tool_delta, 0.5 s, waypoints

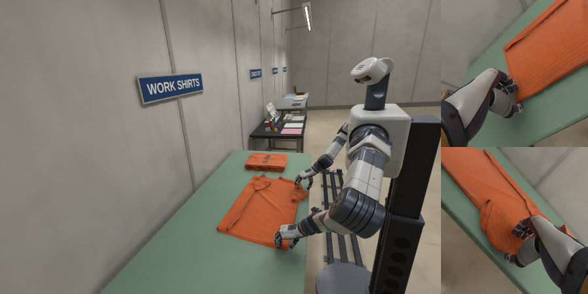R 471 758 1172, -16 99 1, -98 -16 10, 50, tips 15 14 124, 21 79 125, 4 79 125, -12 80 122, -28 81 110. L 221 762 727, -12 99 7, 88 14 -46, 34, tips 15 -22 124, 21 -72 126, 4 -71 125, -13 -72 122, -27 -73 110. Base. Camera 795, -4 33 94, 99 11 0

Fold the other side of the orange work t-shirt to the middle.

R500497519500500500499t500500500i500500500m500500500r500500500l500500500 L500502516500500500501t500500500i500500499m500500500r500500500l500500500
